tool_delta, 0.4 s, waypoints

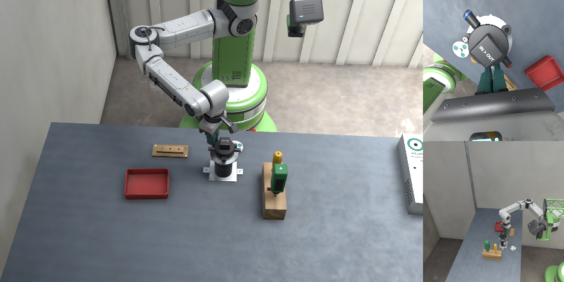R 27 1333 1062, 0 100 0, -54 0 -84, 8. Base. Camera 2344, 1 78 62, 100 -2 0

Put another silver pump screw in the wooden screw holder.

R496500480500500502492 B500500500
